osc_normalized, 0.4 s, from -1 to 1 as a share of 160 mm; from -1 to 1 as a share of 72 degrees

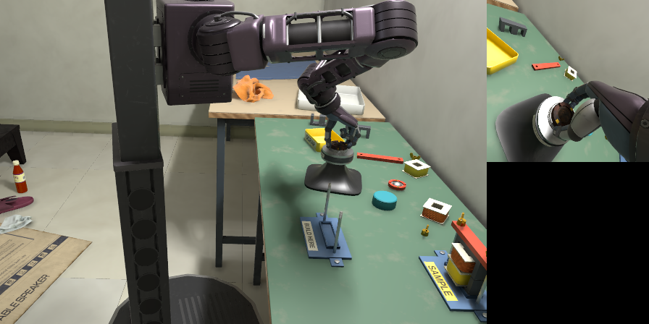R 410 -86 910, 0 0 -100, 99 -11 0, 40, tips 13 12 104, 20 65 105, 5 65 105, -8 33 53, -17 33 48. Base. Camera -135 -960 1338, 27 85 -44, 96 -29 4

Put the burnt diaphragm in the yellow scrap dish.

[0.055, 0.142, 0.186, 0.001, 0.001, 0.058, 0.39, 0.001, 0.006, -0.001, -0.001, -0.008, -0.001, 0.000, -0.007, -0.002, 0.001, 0.000, -0.017, -0.001, 0.000, -0.014, 0.000, 0.000, 0.000]
